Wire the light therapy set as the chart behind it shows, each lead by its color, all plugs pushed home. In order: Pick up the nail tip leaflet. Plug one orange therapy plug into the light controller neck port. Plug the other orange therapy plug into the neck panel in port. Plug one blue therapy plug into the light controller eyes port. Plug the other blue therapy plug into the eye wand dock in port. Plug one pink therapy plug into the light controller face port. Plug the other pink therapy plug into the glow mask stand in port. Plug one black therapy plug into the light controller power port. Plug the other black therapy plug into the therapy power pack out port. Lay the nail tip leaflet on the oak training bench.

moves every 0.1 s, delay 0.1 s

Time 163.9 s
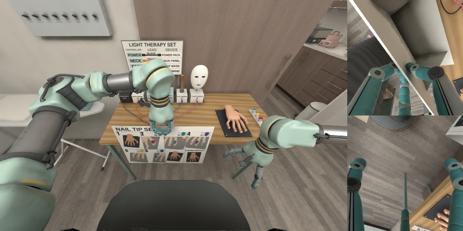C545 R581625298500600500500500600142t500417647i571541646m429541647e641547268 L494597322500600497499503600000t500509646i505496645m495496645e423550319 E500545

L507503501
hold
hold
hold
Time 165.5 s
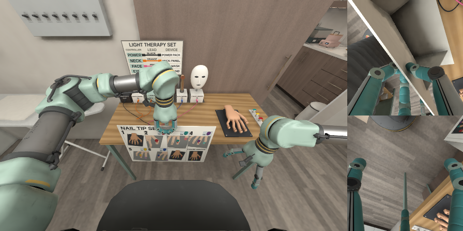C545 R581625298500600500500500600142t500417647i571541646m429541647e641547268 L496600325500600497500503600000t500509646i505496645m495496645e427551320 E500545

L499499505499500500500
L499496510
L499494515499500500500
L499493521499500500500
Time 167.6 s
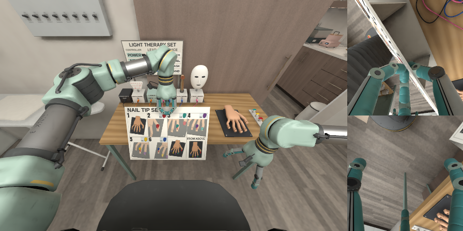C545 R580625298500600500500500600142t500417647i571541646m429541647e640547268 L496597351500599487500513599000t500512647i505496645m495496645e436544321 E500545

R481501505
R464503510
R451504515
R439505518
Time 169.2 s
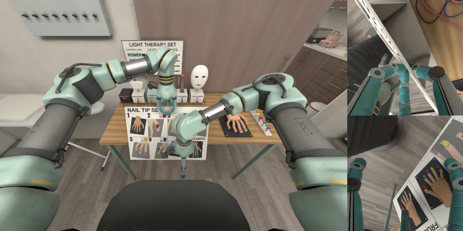C545 R512636311501600500500500600142t500417647i571541646m429541647e577548320 L496597350500599487500513599000t500512647i505496645m495496645e436544321 E500545

R457511501
R470511502
R481511503
R490509503
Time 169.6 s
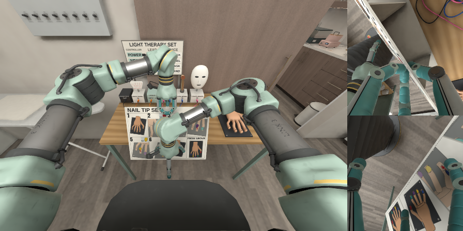C545 R498640312501600500500500600142t500417647i571541646m429541647e562553322 L496597350500599487500513599000t500512647i505496645m495496645e437545321 E500545

R495506503
hold
hold
hold
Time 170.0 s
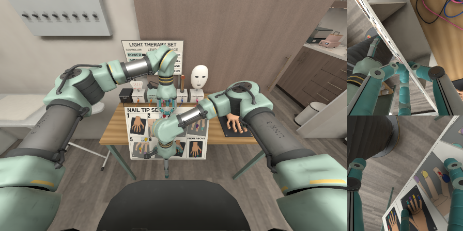C545 R496642313500600500500500600142t500417647i571541646m429541647e559556322 L496597350500599487500513599000t500512647i505496645m495496645e436545321 E500545

L500500502
Ri500501500 L500500505
R501499501m500501499 L500500506
R501499504 L500500506
R500499507 L500500508
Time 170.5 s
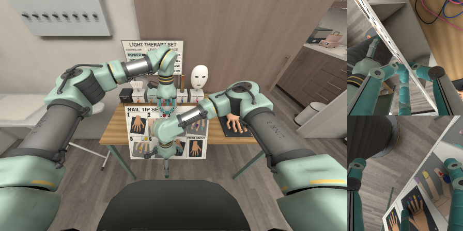C545 R496642313500600500500500600142t500417647i571541646m429541647e559556322 L496597352500599487500513599000t500512647i505496645m495496645e437545321 E500545

R500499510 L500500510
R500499514 L500500515
R500499517 L500500518
R500499521 L500500521
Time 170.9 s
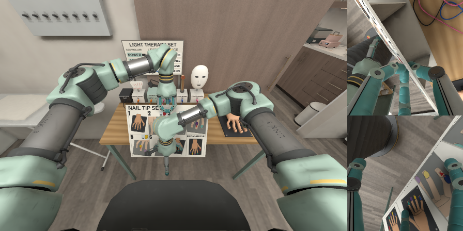C545 R496643317500600500500500600142t500417647i571541646m429541646e560556322 L496597355500599487500513599000t500512647i505496645m495496645e439544322 E500545

R500499522 L500500523
R500499523 L499500524
R500498522 L500500523
R501499520 L500500521
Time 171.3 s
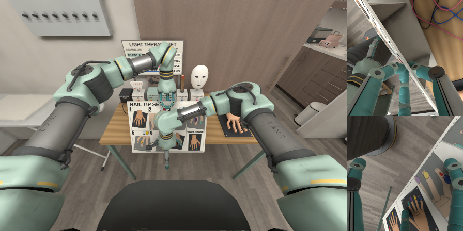C545 R496643324500600500500500600142t500417647i571541646m429541646e560557322 L496597363500599487500513599000t500512647i505496645m495496645e445543322 E500545

R501499517 L500500518
R501499513 L500500513
R500499508 L500500509
R500499504
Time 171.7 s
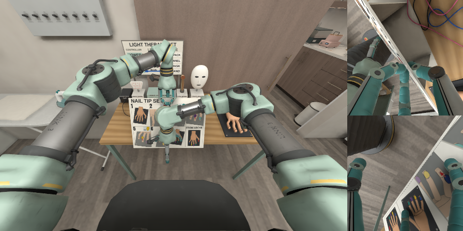C545 R496643331500600500500500600142t500417647i571541646m429541646e560557322 L496597369500599487500513599000t500512647i505496645m495496645e452542322 E500545

R499499501
hold
hold
hold
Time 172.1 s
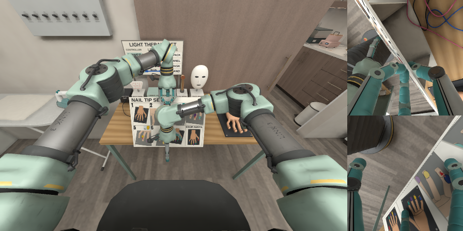C545 R496643332500600500500500600142t500417647i571541646m429541646e560558322 L496597371500599487500513599000t500512647i505496645m495496645e453542322 E500545

hold
hold
L500498498500500500500
hold
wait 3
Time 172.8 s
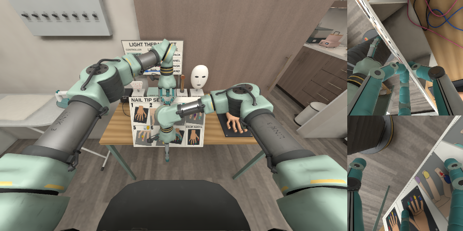C545 R496643332500600500500500600142t500417647i571541646m429541646e560557322 L496597370500599486500514599000t500512647i505496645m495496645e454542321 E500545

hold
Li473517475m527517475
L499498498m526517475
L500498498i474517475
Li475517475m525517475
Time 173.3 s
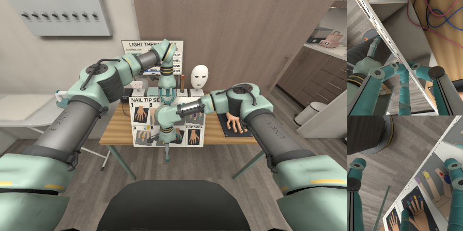C545 R496643332500600500500500600142t500417647i571541646m429541646e560557322 L496597370500599486500514599000t500512647i505496644m495496645e454542321 E500545

Lm524517475
Li476517476
L500499498500500500500i477517476m523517476
L500500498501500500500t500480487i485513484m515513484
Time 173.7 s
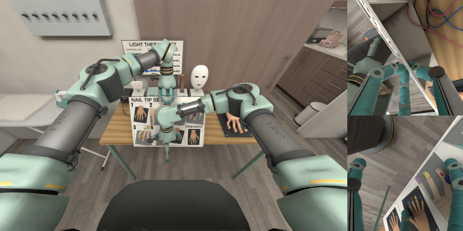C545 R496643332500600500500500600142t500417647i571541646m429541646e560557322 L496597370500599486500514599000t500511647i505496644m495496644e454542321 E500545

L500501498502500500500t500494495i502504496m498504496
Lt500506500i516496503m484496503
Lt500508500i518495504m482495504
Lt500507501i516494505m484494505
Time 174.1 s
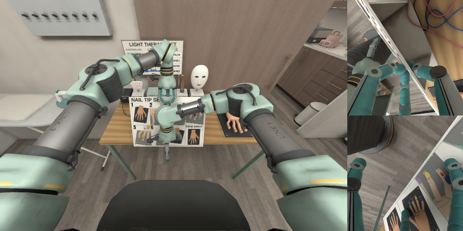C545 R496643332500600500500500600142t500417647i571541646m429541646e560557322 L496597370500599487500513599005t500513646i508496642m492496642e453542321 E500545

Lt500508500i508495502m492495502
L500495499t500508500i506495501m494495501
L499491500t500506500i503496500m497496500
L499482502i501498500m499498500
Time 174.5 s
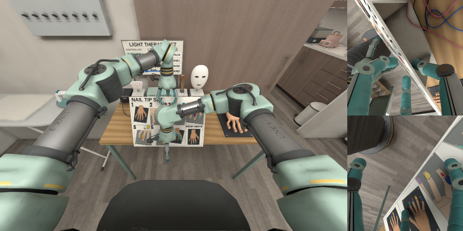C545 R496643332500600500500500600142t500417647i571541646m429541646e560557322 L496597370500599488500512599034t500524646i524489647m476489647e453542321 E500545

L499475503m501499500
L498470503501499500500i499500500
L493470503501498500500t500499500
L479476502501495500500i499500500m501500500
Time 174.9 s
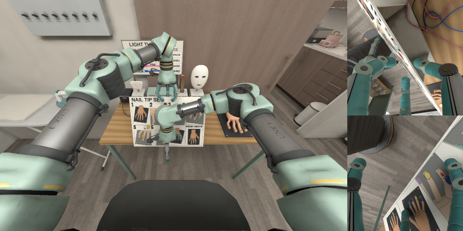C545 R496643332500600500500500600142t500417647i571541646m429541646e560557322 L496590372500599488500512599039t500527647i525487647m475487647e456537321 E500545

L463483500501491500500i499500500
R500499501 L447491498502487501500i499500500m501500500
R499499504501500500500 L436495497502485500500i498500500m502500500
R500499510502500500500 L432497496502484500500
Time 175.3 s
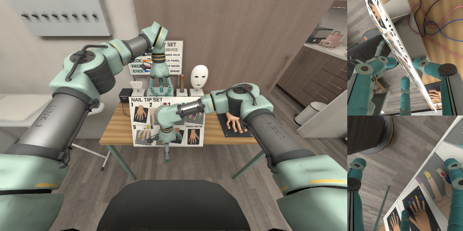C545 R496643332500600500500500600142t500417647i571541646m429541646e560557322 L486584373501599489491511599037t500526647i524487647m476487647e447533320 E500545

R500499515503499500500 L430498496502484500500m501500500
R501500520504499500500 L432498496502483501500
R501500523504500501500m501500500 L432499496502483501500
R502500524504500501500m501500501 L433499497502483501500
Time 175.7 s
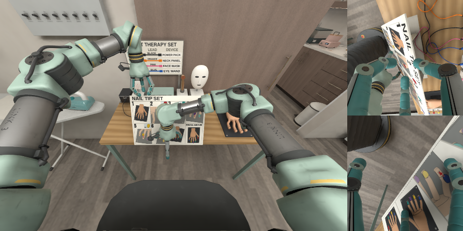C545 R496643336500600503499497600142t500417647i571541647m429541646e560558322 L463583373502600492473508596035t500526647i522487647m478487647e426533317 E500545

R502500524504500501500 L433500497502483501500e460507485
R502501523504500500500 L437504499502483502500
R501501523505500500500m501501500 L442511501502483502500
R501501523505500500500i500501500 L451521505502484502500
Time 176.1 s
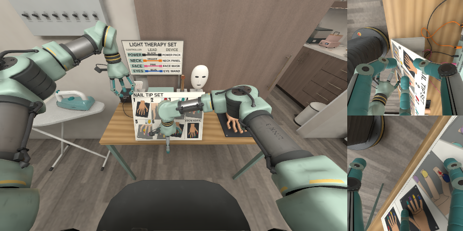C545 R496643345500600507499493600142t500417647i571541647m429540647e560559322 L440584373503600495454505588035t500526647i522487647m478487647e410535311 E500545

R501501524505500500500 L458530508502484502500
R501501523505500500500m500502500 L463536511502484502500
R501501523505500500500 L465539512502483502500
R501500523505500500500 L466539512502483502500
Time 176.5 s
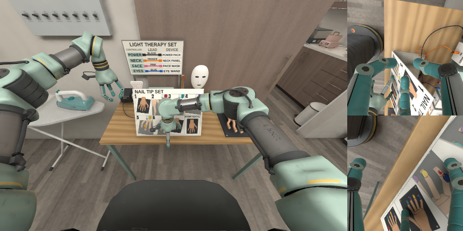C545 R496644353500599513499487599142t500417647i572541646m430541647e558561322 L424593376501600498437503578035t500526647i522487647m478487647e404541309 E500545

R501500523505500500500i499501500 L468538510502484502500
R501500522505500500500 L474530508502487502500
R501500520505500500500m500499500 L482521505501491501500
R501500516504500500500i499502500 L491511502501495501500
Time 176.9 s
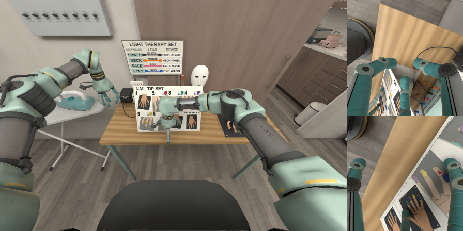C545 R496644361500598518499482598142t500417647i571540647m429542647e556562321 L413605380500600499425500566035t500526647i522487647m478487647e403549309 E500545

R502500512
R502500506502501501500i499503500
L501498498
hold
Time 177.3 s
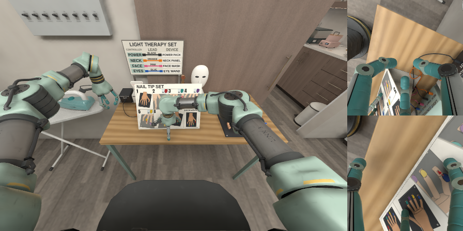C545 R496645367500598522499478598142t500417647i571540647m429541647e555564321 L410610381499600500421499561035t500526647i522487647m478487647e404551310 E500545

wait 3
Ri499503500
L502498498
L504498498
hold
hold
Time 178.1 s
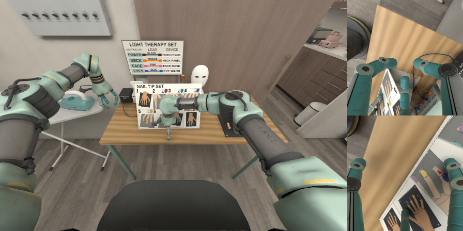C545 R496645367499597523499477597142t500417647i571541647m429541647e556564321 L410609381499600500421499561035t500526647i522487647m478487647e404551310 E500545

Ri500503499 L502498498
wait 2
R501498500
R501499503
R501499505501500499500
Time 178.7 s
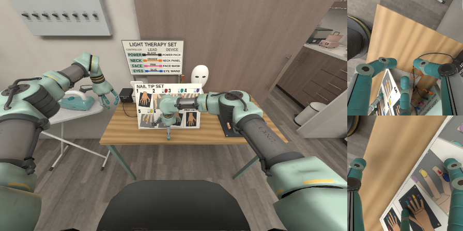C545 R496645367499597523499477597142t500417647i571541647m429541647e556564321 L410609381499600500421499561035t500526647i522487647m478487647e404551310 E500545

R501499506
R501499506i499502500
R501500506501501500500
R501500506502501500500
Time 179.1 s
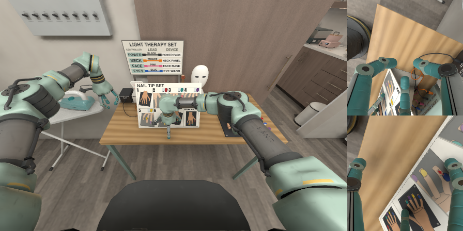C545 R496645370500597523499477597142t500417647i571542646m429540647e554564321 L410609381499600500421499561035t500526647i522487647m478487647e404551310 E500545

R501500506
R501499506i498502500
R501499506501500500500
R501499507
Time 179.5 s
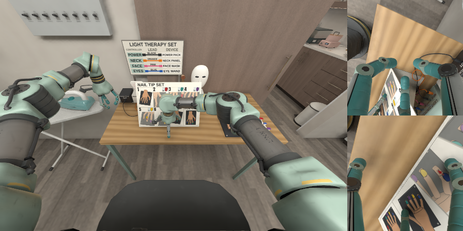C545 R496645372500597525499475597142t500417647i571542646m429540647e554565321 L410609381499600500421499561035t500526647i522487647m478487647e404551310 E500545

R501500506501501500500i499501500
R501500506501501500500i499501500m500501500
R502500506502501500500
R502500506
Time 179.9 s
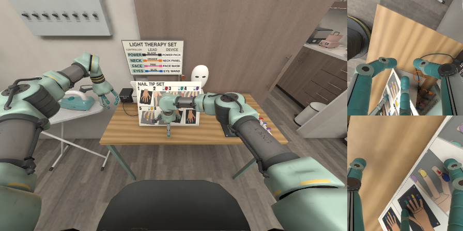C545 R496645374500596526500474596142t500417647i571541646m429541647e552566321 L410609381499600500421499561035t500526647i522487647m478487647e404551310 E500545

R502500506
R501499506501500499500
R501499506
R501499506501500499500
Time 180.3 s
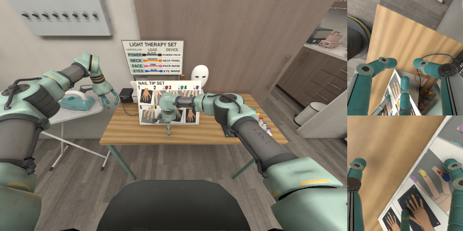C545 R496645377500596528499472596142t500417647i571541646m429541647e551566321 L410609381499600500421499561035t500526647i522487647m478487647e404551310 E500545

R501500505501501500500i500501500
R501500503
hold
Rm500500499
